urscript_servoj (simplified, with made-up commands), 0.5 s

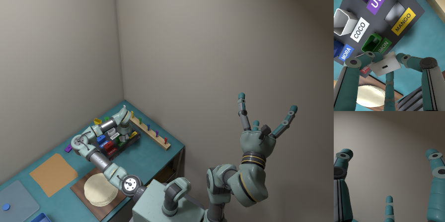R joints 164 -16 34 57 33 -147 165, 229 -145 982, 96 21 18, 27 -86 -44, 142, tips 0 -82 147, 71 41 147, -71 41 147. L joints 105 89 -98 112 -130 116 -47, 358 517 146, 5 6 -100, 86 -51 2, 34, tips 0 24 146, 21 -11 146, -24 -13 146. Torso joints 381. Base. Camera -350 -123 1533, 58 29 -76, 52 -85 7
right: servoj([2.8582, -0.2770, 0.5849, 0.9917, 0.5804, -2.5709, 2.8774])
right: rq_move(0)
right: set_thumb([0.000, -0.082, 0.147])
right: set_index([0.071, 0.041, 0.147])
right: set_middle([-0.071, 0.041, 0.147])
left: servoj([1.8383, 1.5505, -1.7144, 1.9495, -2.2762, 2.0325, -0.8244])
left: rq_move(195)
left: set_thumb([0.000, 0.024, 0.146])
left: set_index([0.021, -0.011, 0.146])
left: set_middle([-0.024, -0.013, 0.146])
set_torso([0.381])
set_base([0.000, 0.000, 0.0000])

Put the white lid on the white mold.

right: servoj([2.8583, -0.2759, 0.5856, 0.9917, 0.5805, -2.5717, 2.8770])
left: servoj([1.7922, 1.5643, -1.6792, 1.6105, -2.3177, 1.9434, -0.8130])
left: rq_move(222)
left: set_thumb([0.000, 0.013, 0.141])
left: set_index([0.004, -0.004, 0.139])
left: set_middle([-0.007, -0.004, 0.138])
set_base([0.000, 0.000, -0.0004])
